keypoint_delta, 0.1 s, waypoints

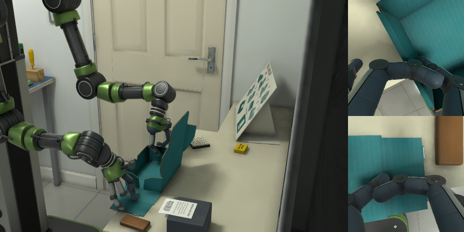R -140 761 1080, 41 87 -28, -34 -14 -93, 21, tips 0 -33 142, 12 -22 98, -12 31 147. L -29 734 1376, 27 94 -19, -80 10 -60, 32, tips 0 24 145, 12 24 96, -12 -73 144. Base. Camera 1563, 0 39 92, 100 -1 0

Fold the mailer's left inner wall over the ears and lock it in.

R499514499495499492498499500t500503501i500500500m500500499 L490505462515510554521487553t500497500i500494503m500493498 B500500501
